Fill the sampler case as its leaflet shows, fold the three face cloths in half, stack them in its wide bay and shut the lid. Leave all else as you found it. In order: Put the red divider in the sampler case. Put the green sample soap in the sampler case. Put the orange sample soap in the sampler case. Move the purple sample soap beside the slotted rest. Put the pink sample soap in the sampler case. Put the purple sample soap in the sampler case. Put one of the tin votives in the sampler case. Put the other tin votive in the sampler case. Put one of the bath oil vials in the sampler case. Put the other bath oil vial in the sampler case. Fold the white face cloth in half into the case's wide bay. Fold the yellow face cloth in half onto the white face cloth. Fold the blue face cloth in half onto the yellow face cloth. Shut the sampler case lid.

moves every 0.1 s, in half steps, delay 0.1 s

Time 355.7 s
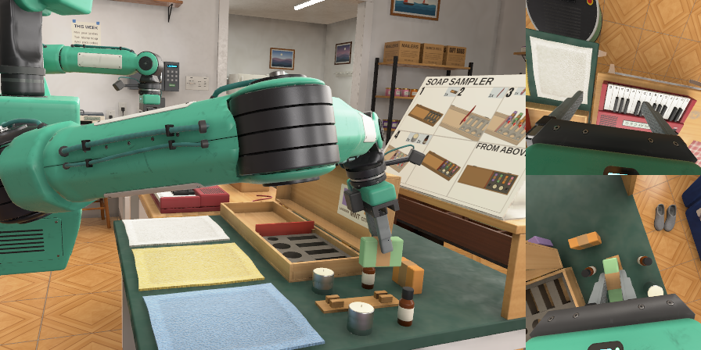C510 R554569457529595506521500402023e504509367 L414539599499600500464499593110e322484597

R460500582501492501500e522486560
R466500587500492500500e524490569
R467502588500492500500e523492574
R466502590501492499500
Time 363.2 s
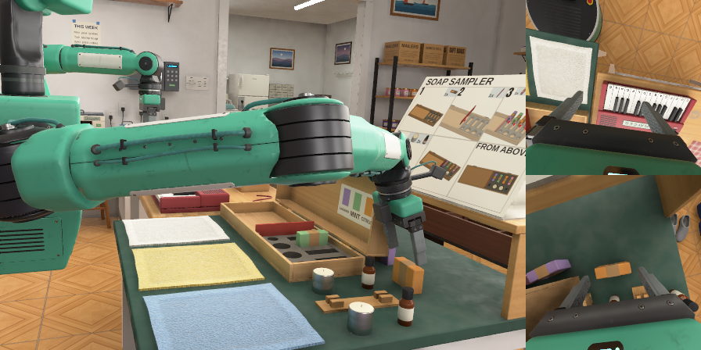C510 R576582473529596507526500403090e513516389 L414539599499600500464500593110e322484597

R510534504
R506524500
R501514499
R499504499501500499497
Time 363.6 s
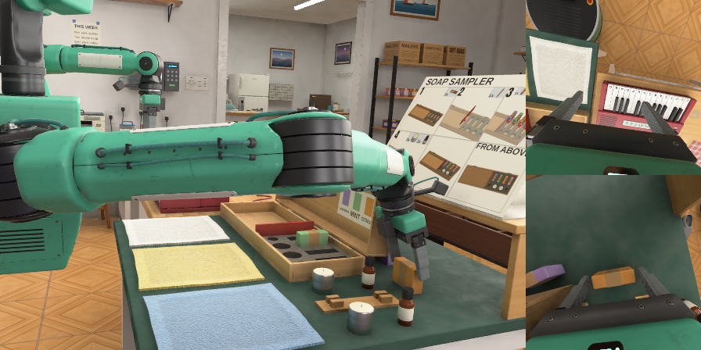C510 R577588474529596507526500403090e514519391 L414539599499600500464500593110e322484597

R499500499500500500497
hold
hold
hold
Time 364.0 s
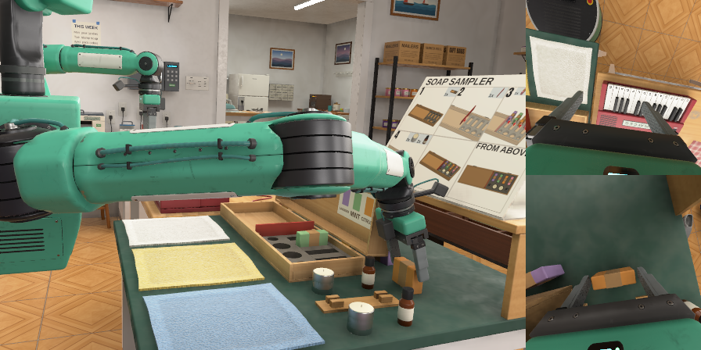C510 R577588474529596507526500403087e514519391 L414539599499600500464500593110e322484597

hold
R499498499500500500495
hold
R499498499501500499495
hold
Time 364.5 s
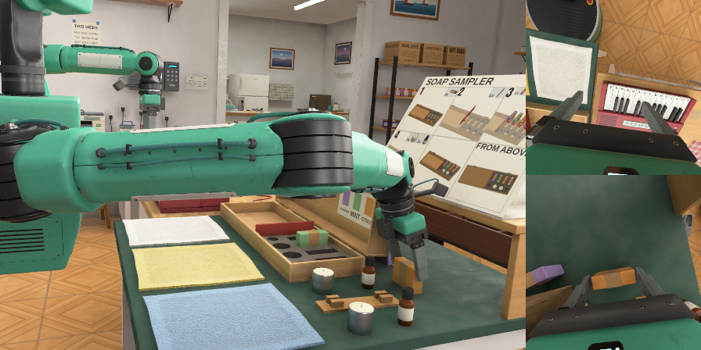C510 R577588474529595508526500403077e514519391 L414539599499600500464500593110e322484597

R500498497501500501495
hold
R499498499500500500495
hold
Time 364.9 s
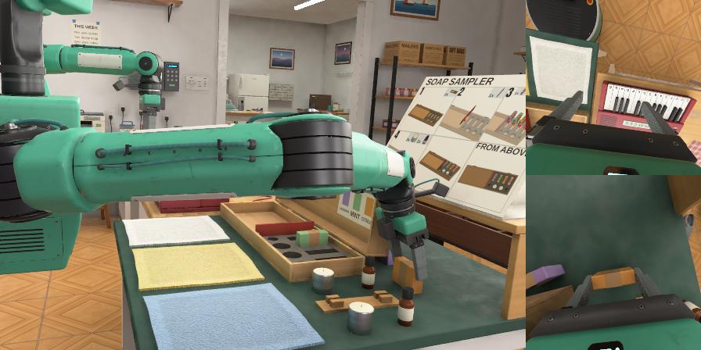C510 R577588474528596508526500403075e514519391 L414539599499600500464500593110e322484597

R499498499500500500495
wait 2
R497490497
R494478495500500500504
R491458492
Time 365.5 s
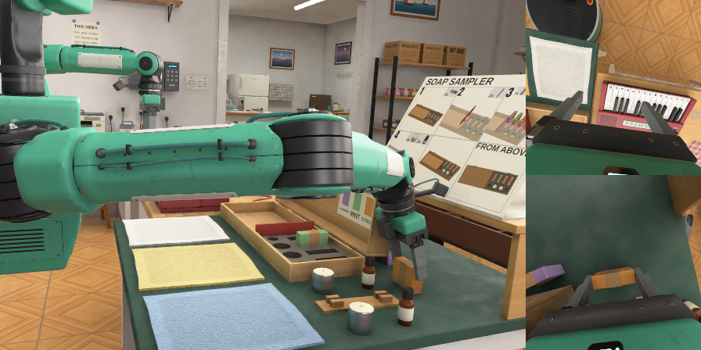C510 R577587474528596508526500403074e514518390 L414539599499600500464500593110e322484597

R487444491
R480440490500504500500
R470444489500506500500
R452456482500514500500e487468472
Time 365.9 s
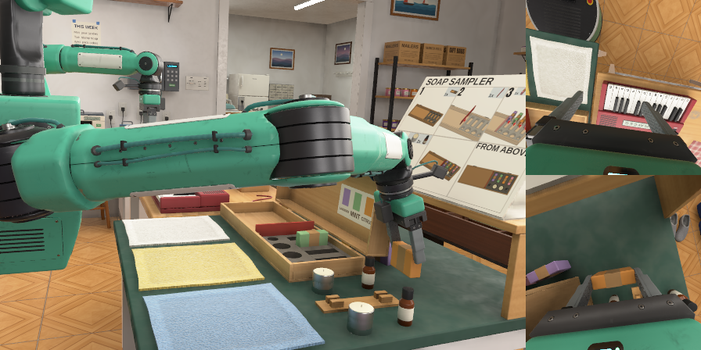C510 R573574472529596507524500403074e512512387 L414539599499600500464500593110e322484597

R433470476500522500500e484470464
R422480477500526500500e485476468
R421488481501530501500e487482472
R435492496501532501500
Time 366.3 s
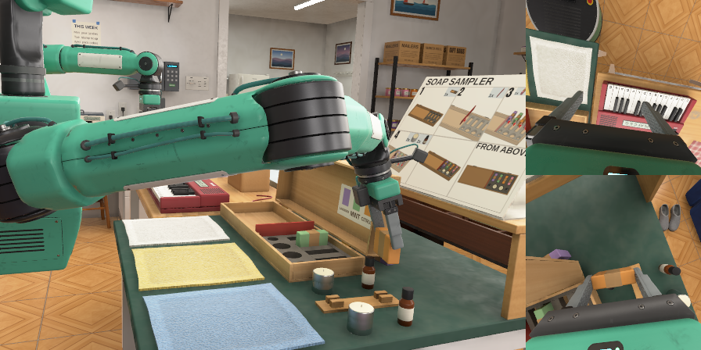C510 R560570468530595503508500400074e509507379 L414539599499600500464500593110e322484597

R451496510499534501500
R465500528499536501500
R475500537500536500500
R478500540500536500500
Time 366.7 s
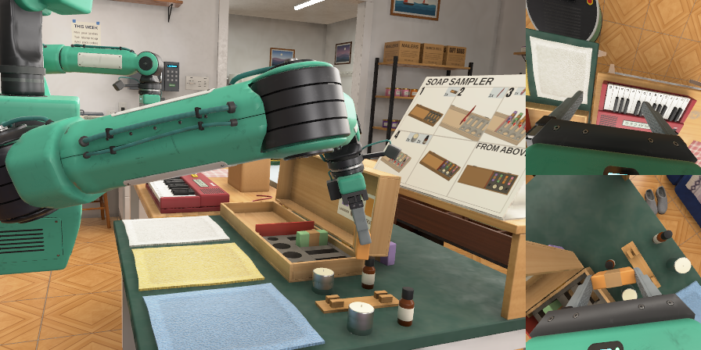C510 R550569471529596494482500402074e510504386 L414539599499600500464500593110e322484597

R477500538501536501500
R477502538503536500500
R477500538501536499500
R477500541500536500500
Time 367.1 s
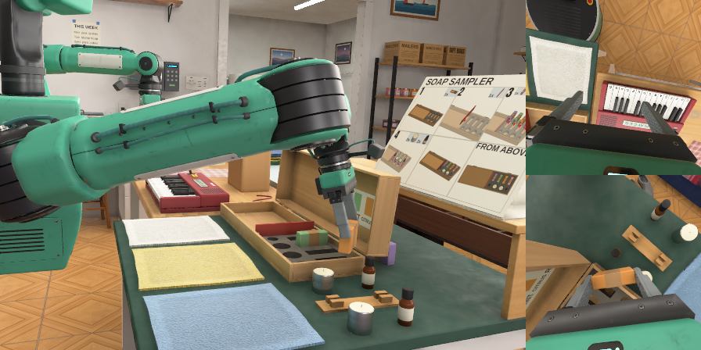C510 R546570480527596487456500410074e511503398 L414539599499600500464500593110e322484597

R478500540500536500500
R477500538500536500500
R477500538501536501500e499496558
R477500538503536500500
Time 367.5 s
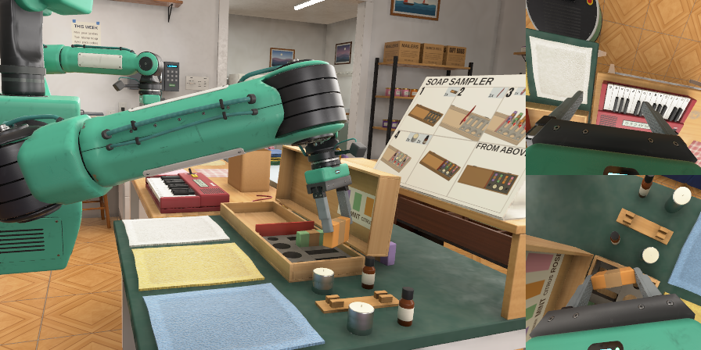C510 R540571490521596479431500428074e512502410 L414539599499600500464500593110e322484597

R478500540501536499500
R483506538500534500500
R490510536500534500500
R496518531500534500500
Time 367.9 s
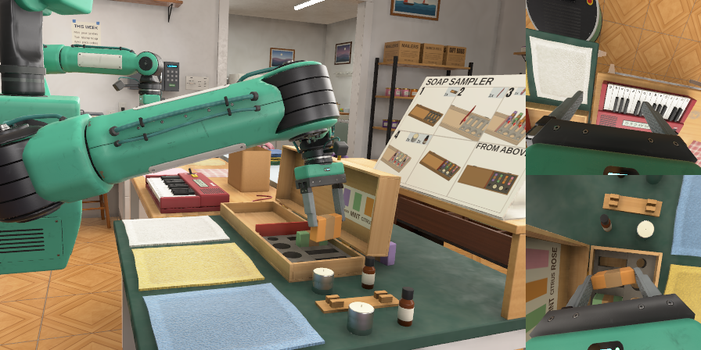C510 R537572498516596475416500445074e511504422 L414539599499600500464500593110e322484597

R500522527500530500500
R500524518501522499500
R499524510501514499500
R500518503
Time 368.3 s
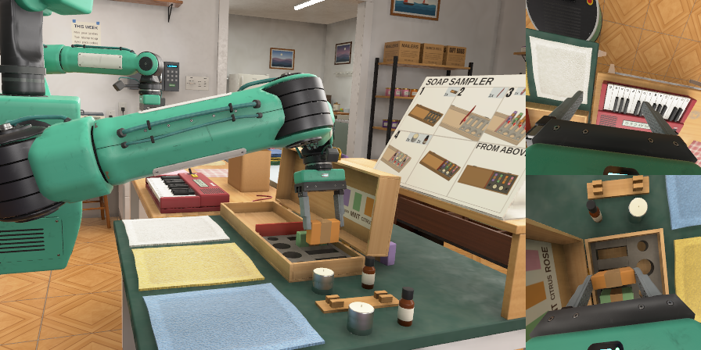C510 R537578503511595472407500464074e511508429 L414539599499600500464500593110e322484597

R500512500
hold
hold
hold
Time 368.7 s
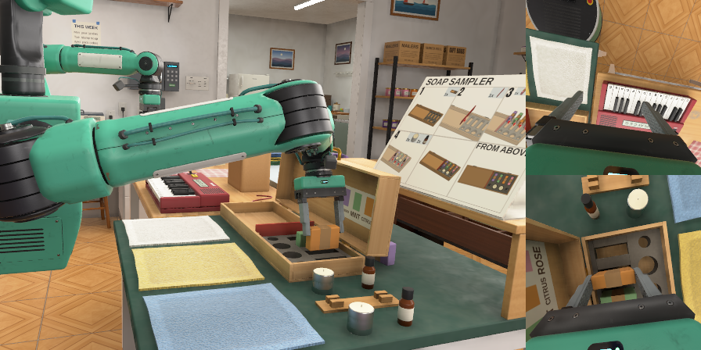C510 R537579504511595472407500464074e511509429 L414539599499600500464500593110e322484597

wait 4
R500500494500502500500
R500504494
R500510494
R500514497
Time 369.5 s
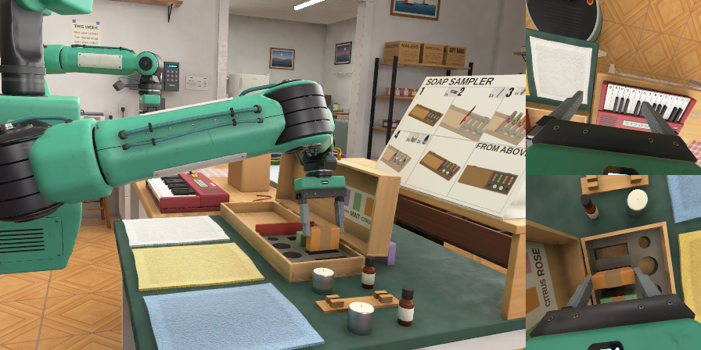C510 R537580503511595472406500465074e511509429 L414539599499600500464500593110e322484597

R499514499
R499514499
R499514499
R500514497
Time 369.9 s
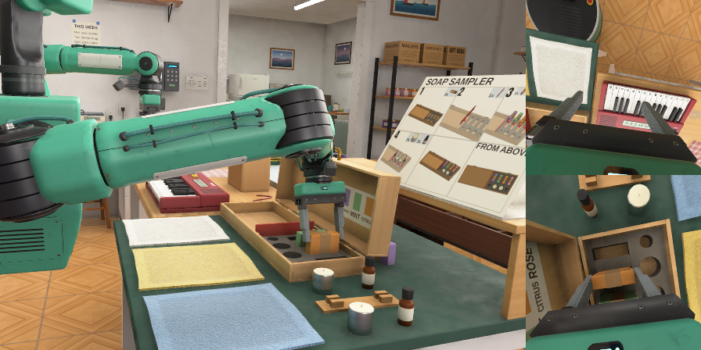C510 R537584503511595472406500465074e512511429 L414539599499600500464500593110e322484597

R500512497
R500508497
hold
hold
